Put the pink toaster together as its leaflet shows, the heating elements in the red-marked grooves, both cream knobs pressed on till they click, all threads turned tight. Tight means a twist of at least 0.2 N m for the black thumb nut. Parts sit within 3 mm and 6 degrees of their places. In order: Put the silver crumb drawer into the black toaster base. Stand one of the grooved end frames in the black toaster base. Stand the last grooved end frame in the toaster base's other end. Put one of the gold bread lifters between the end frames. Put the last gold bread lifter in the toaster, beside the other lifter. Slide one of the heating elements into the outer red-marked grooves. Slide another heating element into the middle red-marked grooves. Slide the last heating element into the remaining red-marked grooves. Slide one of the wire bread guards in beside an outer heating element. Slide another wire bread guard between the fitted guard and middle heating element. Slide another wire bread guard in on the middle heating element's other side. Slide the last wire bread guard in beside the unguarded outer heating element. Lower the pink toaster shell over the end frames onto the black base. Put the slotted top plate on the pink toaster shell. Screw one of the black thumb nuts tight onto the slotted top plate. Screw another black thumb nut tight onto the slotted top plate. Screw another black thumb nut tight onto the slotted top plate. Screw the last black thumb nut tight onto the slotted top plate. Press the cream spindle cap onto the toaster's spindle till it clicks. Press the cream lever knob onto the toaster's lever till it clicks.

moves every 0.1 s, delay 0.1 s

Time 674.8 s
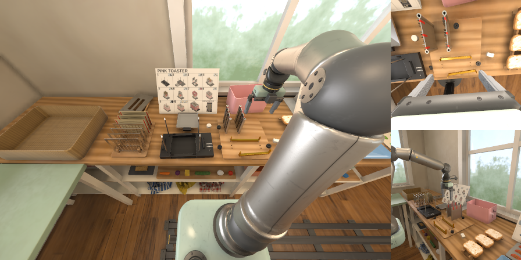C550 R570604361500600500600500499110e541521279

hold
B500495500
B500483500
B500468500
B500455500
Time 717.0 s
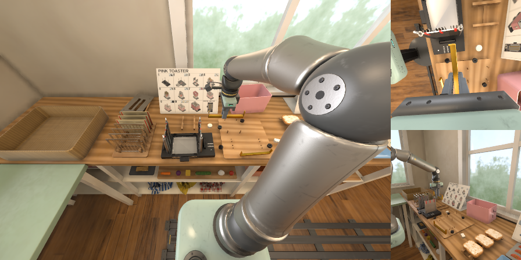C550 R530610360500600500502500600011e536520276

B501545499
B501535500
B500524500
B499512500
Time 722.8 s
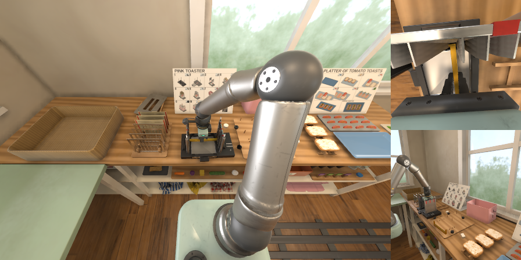C550 R505655357500600500498500600011e537531303

hold
hold
R500500500500500500511
hold
hold
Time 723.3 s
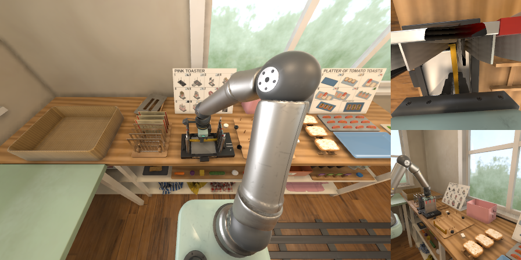C550 R505655357500600500498500600022e537531303

hold
R500496500
R500490500
R500478500
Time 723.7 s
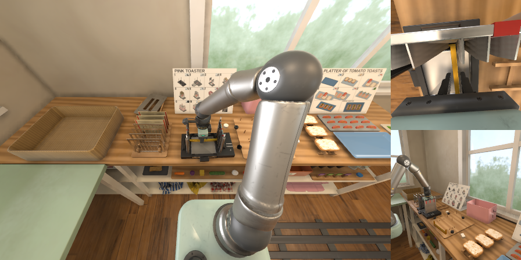C550 R505653357500600500498500600022e537530302

R500463500
R504451499
R511445498
R523448495500500500506
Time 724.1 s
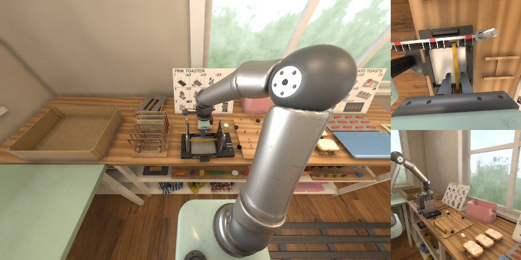C550 R507633357500600500498500600022e537524288

R537457492500499500500
R549471490499499500500
R557485489499499500500
R560497488
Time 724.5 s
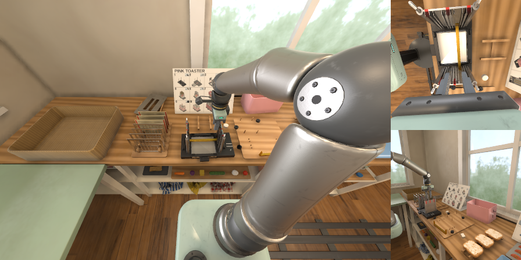C550 R527620352500600500497500600028e536519272

R560504488500499500500
R560509489
R560513488500499499500
R558517488
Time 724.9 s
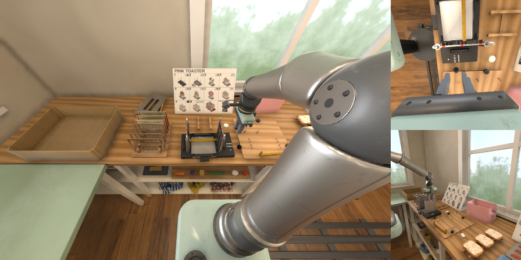C550 R554623346499600500495500600028e539519270

R557519488
R557522489500499499500
R556524489e530507512
R554525489500499500500
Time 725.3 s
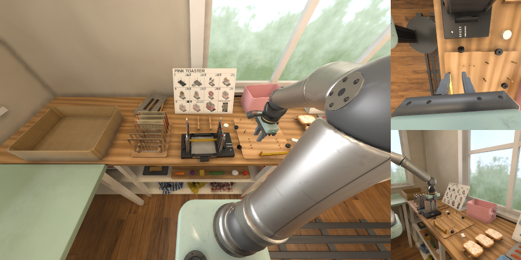C550 R579633341500600500494500600028e549521274

R552525489500499500500
R544523492
R536519493
R526513495
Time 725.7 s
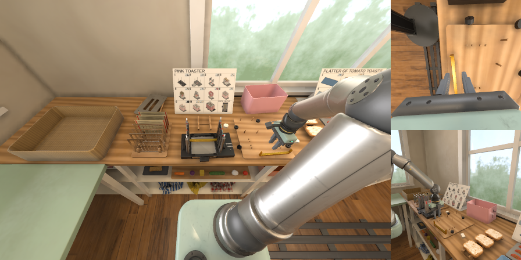C550 R598643337499600500493500600028e562526278

R516509497
R509505499
hold
hold
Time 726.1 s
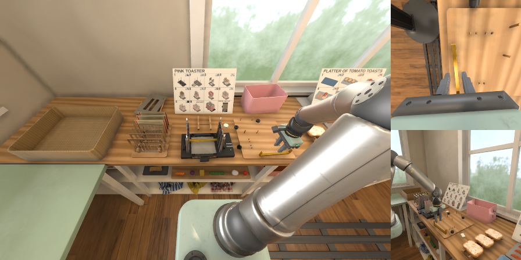C550 R603645336500600500493500600028e565527279

hold
hold
R500508500
R500517500
R500526500
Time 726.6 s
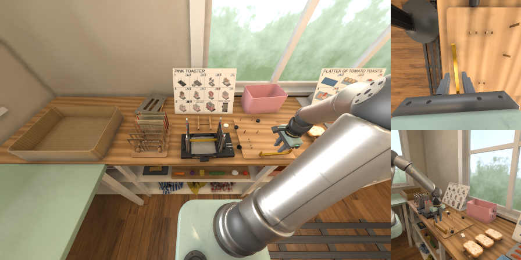C550 R603648336500600500493500600028e567528281

R500530500
R500525500
R500516500
R500508499
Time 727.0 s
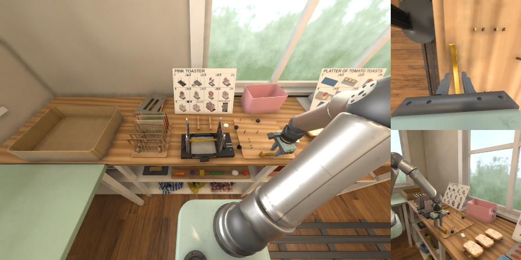C550 R603659336500600500493500600028e572532285

R500504500
hold
hold
R500500500500499499472
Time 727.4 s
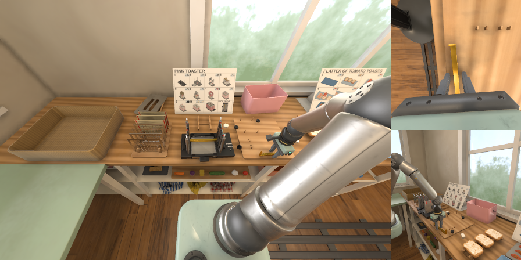C550 R603661336500600500493500600028e573533286

hold
R500500500500500500500
hold
hold
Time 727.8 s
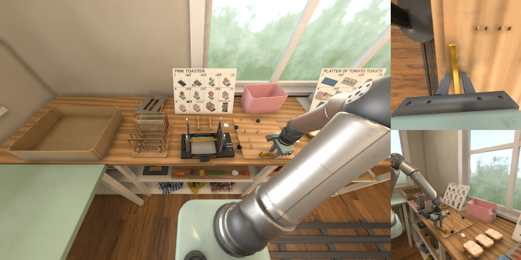C550 R603661336501600500492500600013e573533286

hold
hold
hold
R500494500
R500486500
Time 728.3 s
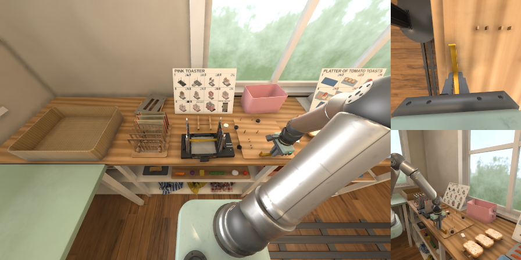C550 R603660336501600500492500600011e572532285

R498472501
R495460501
R488452504
R479450507499500501500
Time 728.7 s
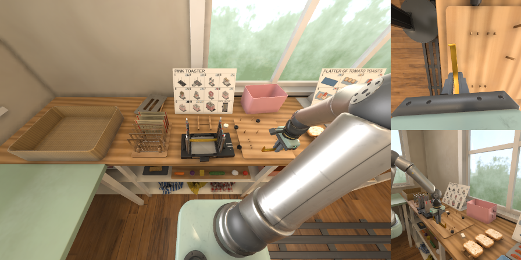C550 R601643337501600500492500600011e563526278

R469453510499501501500
R460460513500501501500
R453468515500501502500
R449475515
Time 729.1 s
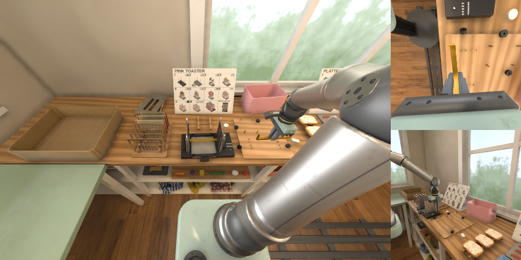C550 R584625342499600500494500600011e549521272

R447480513
R445484511500501502500
R443488508
R442491505
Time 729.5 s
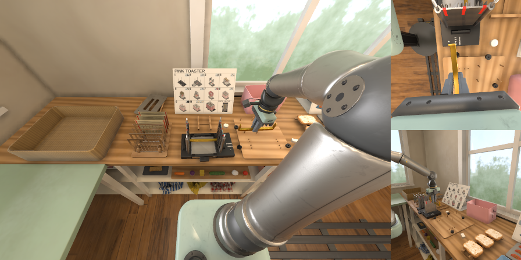C550 R560618347498600500495500600011e540519269

R441493503500501502500
R441496502
R441500499500501502500
R441502497
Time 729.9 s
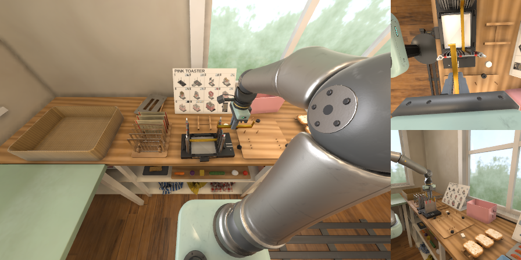C550 R533616348496600500496500600011e534518267

R445503496500501501500
R449505496500501502500
R458505496
R468504496
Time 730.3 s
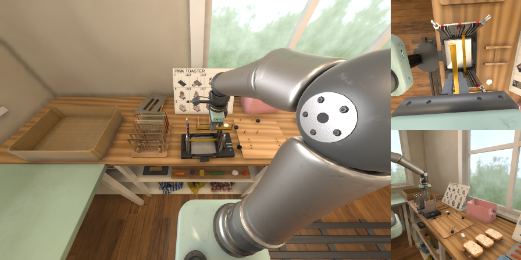C550 R511618347494600500497500600011e532518268

R478503497
R487502498
R494501499
R499500500
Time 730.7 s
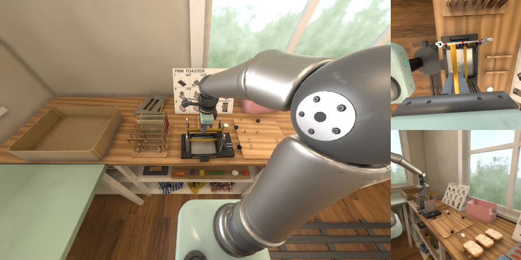C550 R504619346494600500497500600011e532519269

hold
hold
R501501501499501500500
R502502502
R502505502
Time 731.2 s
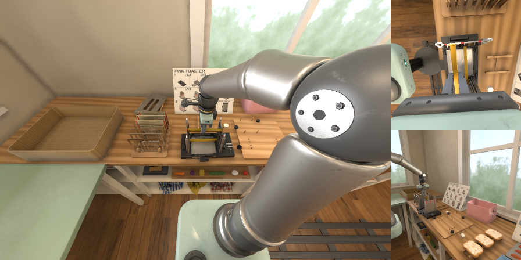C550 R505620346494600499498501600011e532519270

R501506501
R501506500
R502506500
R501507500501500499500
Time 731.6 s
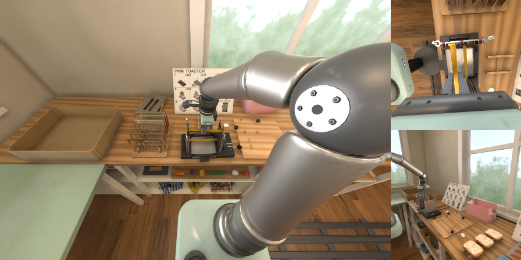C550 R505622347494600499498501600011e533519272

R500509500501500497500
R500509500500500496500
R499508500500500496500
R499504500
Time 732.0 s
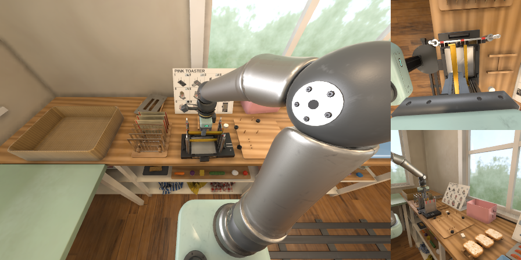C550 R505626347499600500498500600011e533520275

hold
R501500500
hold
R500501500
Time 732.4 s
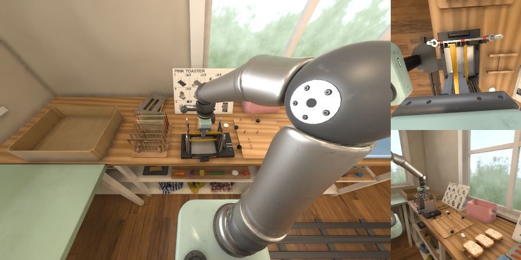C550 R505626347499600500498500600011e533520275

R500506500e505502506
R500514500
R500526500
R499536499
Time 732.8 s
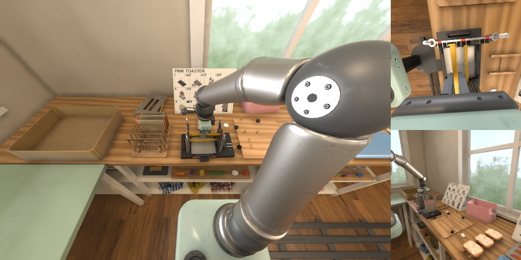C550 R505633347499600500498500600011e536521280

R500541500500500499500
R500541500
R500534500
R500526499
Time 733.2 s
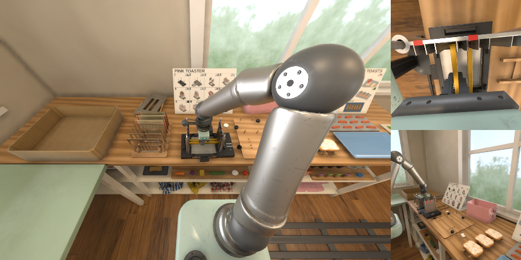C550 R505650347500600499498501600011e538526294

R500517500
R500511500
hold
R500501499
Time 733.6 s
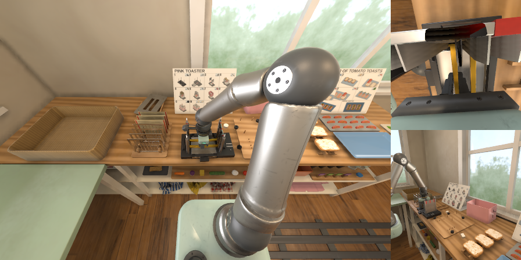C550 R505656347501600500498500600011e538528298

hold
R500500500
R500500500500500500511
hold
hold
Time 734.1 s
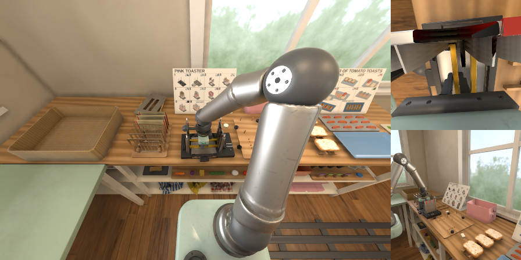C550 R505656346501600500498500600022e538528298

hold
R500499500
R500494500
R500486501
R500472501
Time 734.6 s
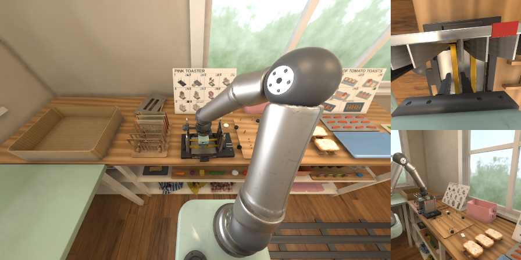C550 R505653347500600500498500600022e538527295

R499459500
R495450500
R489446502500500500497
R478448503
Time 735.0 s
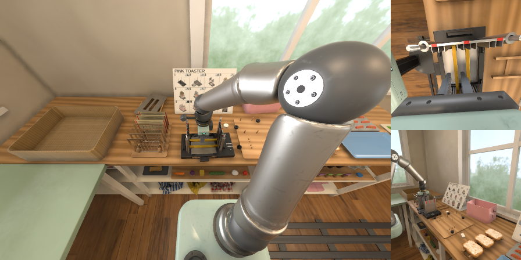C550 R503632347500600500498500600019e535521280

R467453504
R455464505499501500500
R448475506
R444486511
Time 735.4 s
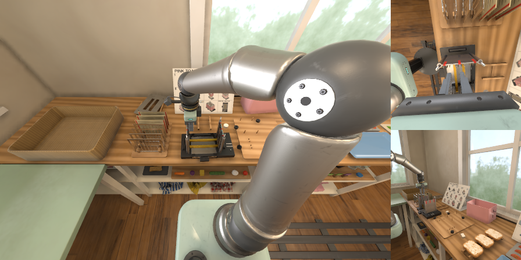C550 R485615349501600500499500600019e531521281

R443494515
R444502520
R446508524500501501500
R449513527
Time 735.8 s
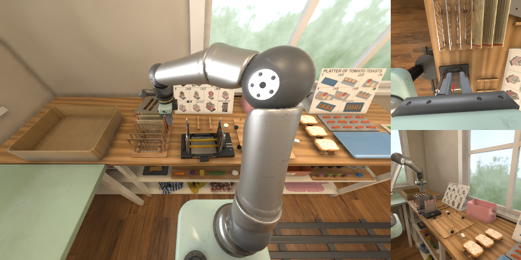C550 R460615358500600499500501600019e524530301

R451517529
R454519529
R460519528
R468516524
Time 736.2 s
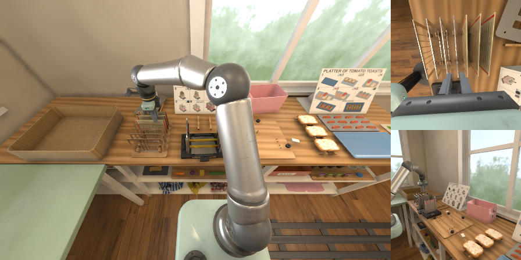C550 R440622371500600499500501600019e510544317

R476513519501501500500
R484509513
R490506508
hold
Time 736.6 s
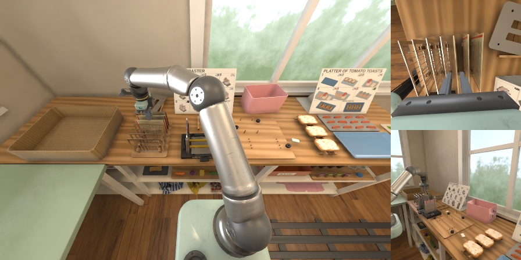C550 R432627377501600499501501600019e502553322

R499501501
hold
R500500500
R500500500
R499505500
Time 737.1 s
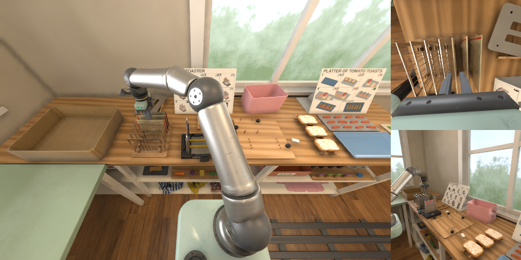C550 R432627377500600500501500600019e502553322

R497511499500500501500e501505505
R497518499
R499521500
R500518500
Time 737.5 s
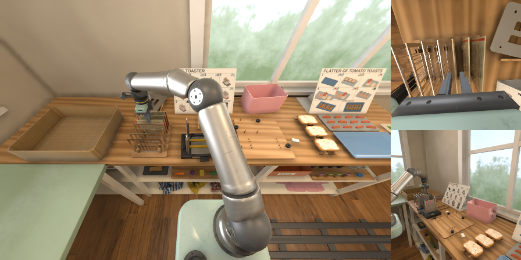C550 R431634377500600500501500600019e502555324

R500512500
R500506500
R500504500
hold
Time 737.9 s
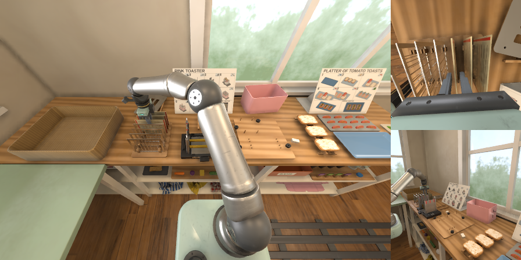C550 R431638377500600500501500600019e502556325

hold
R500500500500500500481
hold
hold
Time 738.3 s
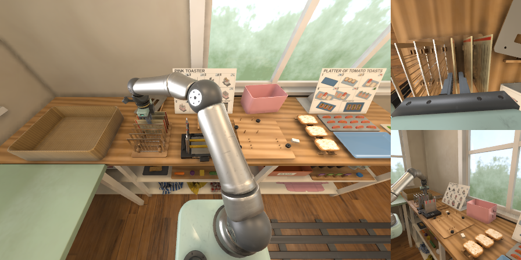C550 R431638377500600500501500600002e502556325

R500501500
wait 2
R500493500
R500484500
R500471500
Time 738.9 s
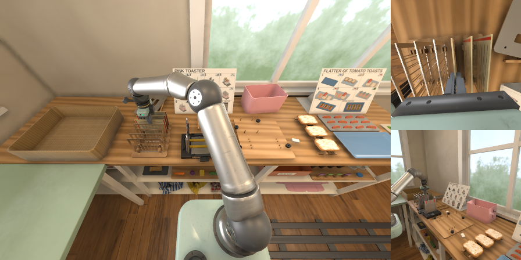C550 R431636377500600500501500600002e502555324

R503461500
R513458501
R525459503
R537460504500500501500
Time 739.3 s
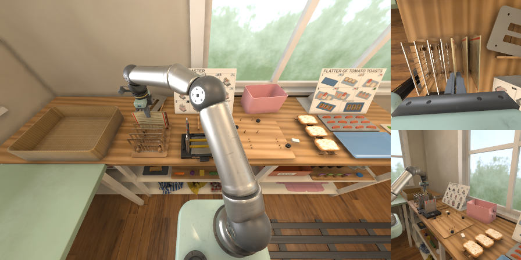C550 R435619377499600500501500600002e507548320

R545460503
R550461502500499501500
R550463501499499501500
R551464499499499501500
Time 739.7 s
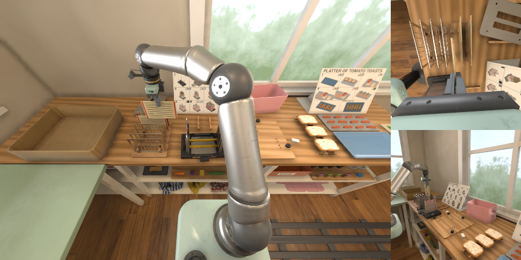C550 R455602378497600500500500600002e521537312

R553467497e531481477
R554470493500500501500
R555474489500499502500
R556480482
